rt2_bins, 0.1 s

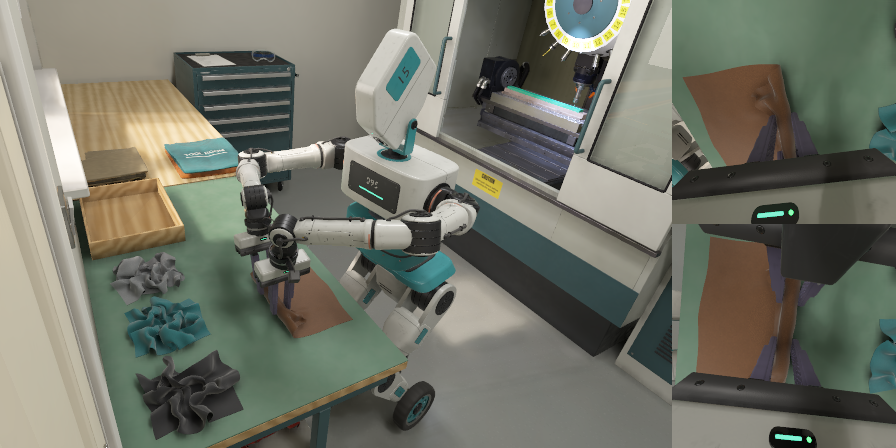R 500 -16 33, 0 23 -97, 98 -18 -4, 27. L 516 69 33, -7 -13 -99, 98 -18 -4, 27. Base. Camera 1052 808 837, -59 -62 -51, -75 65 8

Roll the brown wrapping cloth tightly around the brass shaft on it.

0 126 128 130 127 118 128 221 126 128 130 126 118 128 221 128 128 128
